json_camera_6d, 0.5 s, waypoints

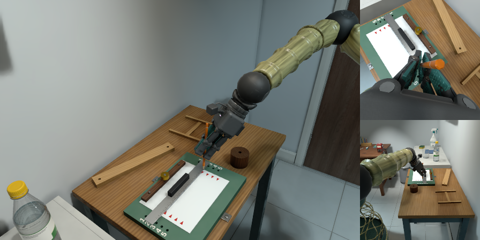R 73 91 784, -55 78 31, -8 -42 91, 6. Base. Camera 1375, -4 -85 -53
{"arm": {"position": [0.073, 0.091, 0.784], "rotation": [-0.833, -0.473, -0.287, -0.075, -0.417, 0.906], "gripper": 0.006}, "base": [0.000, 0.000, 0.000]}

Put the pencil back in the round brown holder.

{"arm": {"position": [0.120, 0.051, 0.782], "rotation": [-0.833, -0.483, -0.272, -0.044, -0.431, 0.901], "gripper": 0.000}, "base": [0.000, 0.000, 0.000]}
